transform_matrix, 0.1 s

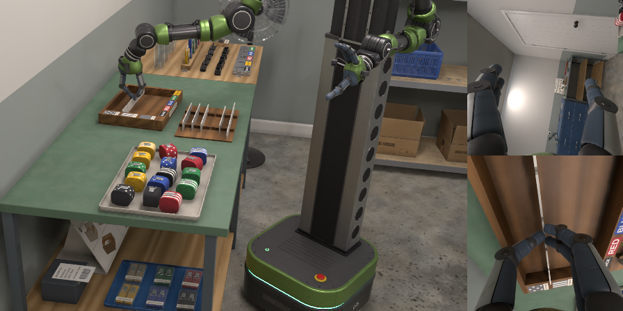R 505 -572 53, -6 10 -99, -52 85 12, 0, tips 0 -8 144, 12 6 146, -12 6 146. L 443 221 343, 98 0 18, 18 0 -98, 126, tips 0 75 145, 12 -74 147, -12 -74 147. Base. Camera 1879 1009 845, -70 -56 -44, -64 76 7
right matrix: -0.853 -0.519 -0.060 0.505 -0.522 0.847 0.098 -0.572 0.000 0.115 -0.993 0.053; gripper: 0.000; thumb: 0.000 -0.008 0.144; index: 0.012 0.006 0.146; middle: -0.012 0.006 0.146
left matrix: 0.000 0.178 0.984 0.443 -1.000 0.004 -0.001 0.221 -0.004 -0.984 0.178 0.343; gripper: 0.126; thumb: 0.000 0.075 0.145; index: 0.012 -0.074 0.147; middle: -0.012 -0.074 0.147
base: 0.000 0.000 0.000

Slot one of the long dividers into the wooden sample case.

right matrix: -0.853 -0.518 -0.060 0.505 -0.521 0.847 0.099 -0.571 0.000 0.116 -0.993 0.045; thumb: 0.000 0.007 0.137; index: 0.012 -0.012 0.136; middle: -0.012 -0.012 0.136
left matrix: 0.000 0.178 0.984 0.443 -1.000 0.003 0.000 0.221 -0.003 -0.984 0.178 0.343
